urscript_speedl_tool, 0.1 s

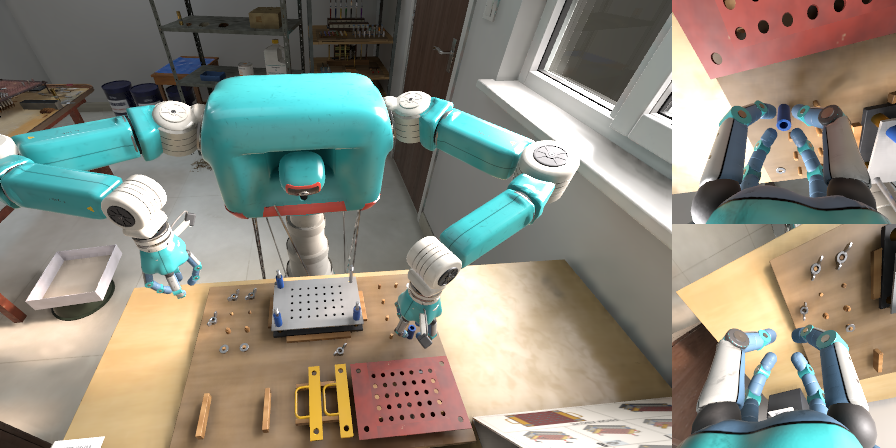R -318 527 393, 0 100 0, 47 0 -88, 28, tips 0 -21 123, 21 0 124, 0 21 123, -21 0 123. L 169 621 352, 0 100 0, -80 0 -60, 28, tips 0 21 124, 21 0 123, 0 -21 123, -20 0 123. Base. Camera 671, 0 67 74, 100 -1 0

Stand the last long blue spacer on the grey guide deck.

speedl(in_tool([0.000, 0.000, 0.000, 0.00, 0.00, 0.00]), a=5) # right
rq_move(198) # right
set_thumb([0.000, 0.000, 0.000]) # right
set_index([0.000, 0.000, 0.000]) # right
set_middle([0.000, 0.000, 0.000]) # right
set_ring([0.000, 0.000, 0.000]) # right
speedl(in_tool([0.000, -0.001, 0.005, 0.00, 0.00, 0.00]), a=5) # left
rq_move(197) # left
set_thumb([0.000, 0.000, 0.000]) # left
set_index([0.000, 0.000, 0.000]) # left
set_middle([0.000, 0.000, 0.000]) # left
set_ring([0.000, 0.000, 0.000]) # left
set_base([0.000, 0.000, 0.00])
